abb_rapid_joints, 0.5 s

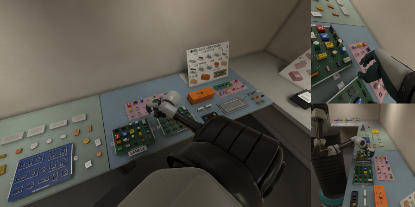R joints -16 35 121 31 -61 5, 381 -321 101, 3 1 -100, 98 22 3, 22, tips 15 29 124, 24 66 126, 6 66 125, -10 41 66, -21 39 60. Torso joints 445. Base. Head -41 52. Camera 46 -54 737, 47 -41 -78, -66 -75 0
MoveAbsJ [-15.7,34.9,120.6,30.5,-61.3,5.2], vmax, fine, tool0;
g_MoveTo 21.8;
Set_thumb [14.9,28.9,123.9];
Set_index [23.5,65.7,125.9];
Set_middle [6.3,65.8,125.3];
Set_ring [-9.6,40.6,65.8];
Set_little [-21.2,38.8,59.6];
Set_torso [444.6];
Set_base [0.0,0.0,0.0];
Set_head [-41.3,51.5];

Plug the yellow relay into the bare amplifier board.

MoveAbsJ [15.8,19.9,90.8,49.2,-80.3,-48.7], vmax, fine, tool0;
g_MoveTo 22.9;
Set_thumb [14.6,27.9,124.1];
Set_index [23.6,65.0,125.1];
Set_middle [6.5,65.3,124.7];
Set_ring [-9.8,40.3,65.4];
Set_little [-20.6,38.9,59.2];
Set_base [0.0,0.2,0.0];
